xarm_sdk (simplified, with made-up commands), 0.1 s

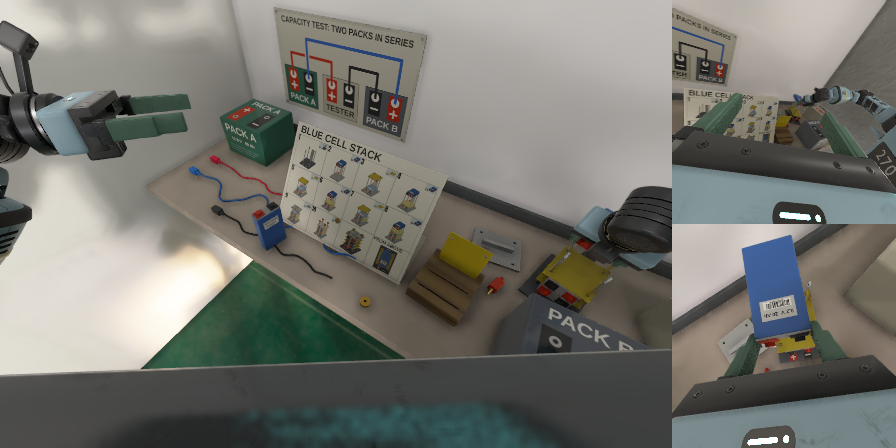R 407 -537 180, 35 -46 -82, -81 -59 -1, 69. L 456 191 455, 32 -94 -7, -92 -33 23, 110. Base. Camera 96 -3 635, 66 -2 -76, -4 -100 0
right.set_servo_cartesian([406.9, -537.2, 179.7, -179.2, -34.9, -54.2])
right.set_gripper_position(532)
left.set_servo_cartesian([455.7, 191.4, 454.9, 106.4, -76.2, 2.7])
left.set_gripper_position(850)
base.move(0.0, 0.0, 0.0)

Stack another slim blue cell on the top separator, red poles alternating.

right.set_servo_cartesian([398.0, -531.7, 179.5, -179.0, -36.4, -54.4])
right.set_gripper_position(462)
left.set_servo_cartesian([455.4, 191.9, 455.0, 106.4, -76.2, 2.8])
